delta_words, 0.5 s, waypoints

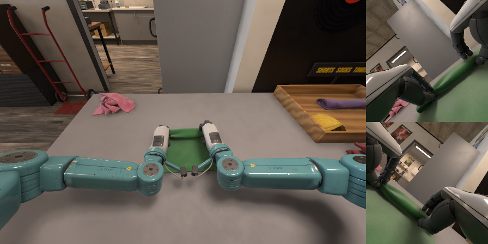R 79 429 389, -13 74 66, -4 -67 74, 20, tips 15 30 124, 21 66 126, 4 65 125. L -63 434 382, 6 74 67, 4 67 -74, 0, tips 16 -37 125, 22 -53 126, 7 -52 126. Base. Head 0 43. Camera 1283, 0 68 73, 100 0 0

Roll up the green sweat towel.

R up 3 near 12 tipaway 0 open 1t500499500i500499499m500500500 L right 0 tipaway 0t504464482i497525487m498512493 B500500500
